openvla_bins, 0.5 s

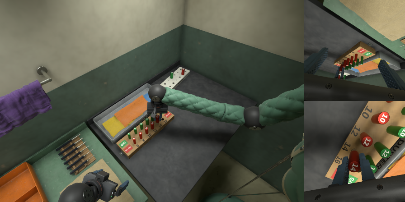R 33 103 947, 4 68 73, -100 1 4, 22. L -155 307 637, 25 16 95, -93 -24 29, 110. Base. Camera 854, -4 -68 -73

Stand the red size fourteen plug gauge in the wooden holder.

129 138 139 128 128 128 38 128 128 128 128 128 128 255 128 128 128
